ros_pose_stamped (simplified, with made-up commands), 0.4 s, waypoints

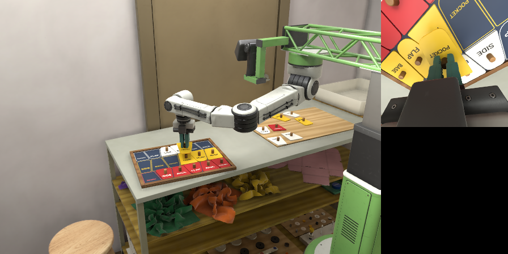R 549 479 73, 0 -1 -100, 61 79 -1, 12. Base. Camera -736 1030 762, 84 -38 -39, -42 -91 -3
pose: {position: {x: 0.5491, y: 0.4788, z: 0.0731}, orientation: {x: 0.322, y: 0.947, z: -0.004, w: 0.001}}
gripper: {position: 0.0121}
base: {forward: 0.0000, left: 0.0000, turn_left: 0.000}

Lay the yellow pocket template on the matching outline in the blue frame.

pose: {position: {x: 0.5366, y: 0.5465, z: 0.0551}, orientation: {x: 0.225, y: 0.974, z: 0.001, w: 0.002}}
gripper: {position: 0.0003}
base: {forward: 0.0003, left: -0.0001, turn_left: 0.000}
